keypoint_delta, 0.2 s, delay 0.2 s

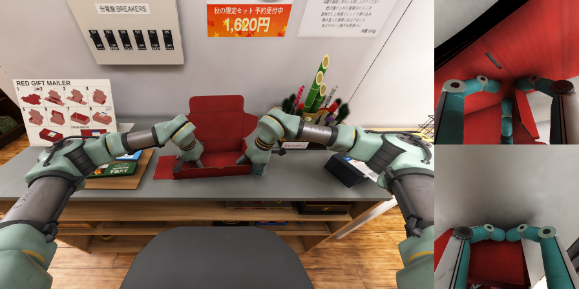R 130 491 394, -16 98 9, -42 1 -91, 9, tips 0 -11 130, 8 3 129, -15 9 133. L -90 491 442, 9 94 34, -99 11 -4, 31, tips 0 28 133, 20 -9 130, -18 -10 133. Base. Head 0 42. Camera 498, 0 67 74, 100 0 0

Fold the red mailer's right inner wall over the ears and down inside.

R501501501497499496501499504t500499500i500501501m506496496 L498470500503501499494502498t500494500i498498502m500500500 B500500500
